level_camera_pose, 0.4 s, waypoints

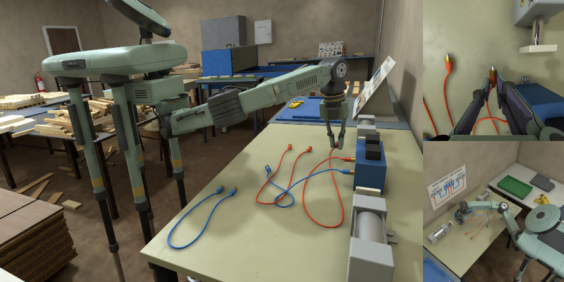R 397 347 866, 13 99 2, 85 -10 -51, 13. Base. Camera 1255, -3 33 94, 100 9 0
R599587466513599502585490449013 B500500500

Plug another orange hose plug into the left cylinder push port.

R607584486519596519557505418000
